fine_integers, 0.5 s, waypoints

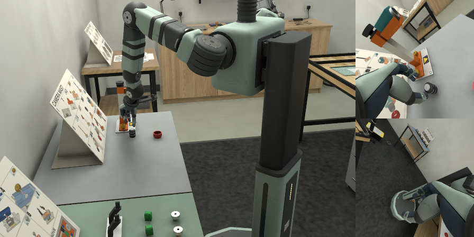R 205 -645 286, 1 1 -100, -81 59 0, 26, tips 12 12 104, 12 66 105, 6 36 62, -8 34 55. L 501 150 71, 0 -1 -100, -95 30 0, 41, tips 13 -13 104, 20 -66 105, 5 -66 105, -8 -34 55. Base. Camera -513 1085 710, 57 -71 -42, -79 -62 -3
20468,-64455,28616,-14260,27878,63,2620,1211,1234,10417,1248,6600,10518,564,3627,6239,-813,3411,5537,50081,14957,7134,18483,-25287,90,4052,1289,-1283,10434,2005,-6599,10530,496,-6591,10517,-830,-3386,5544,0,0,0

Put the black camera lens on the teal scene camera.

20465,-64436,28625,-14260,27879,63,2594,1214,1177,10418,1216,6653,10496,565,3629,6250,-811,3411,5547,50054,14912,2742,18590,-25207,215,4030,1304,-1272,10433,2009,-6604,10527,493,-6608,10521,-829,-3401,5612,3,-11,-7
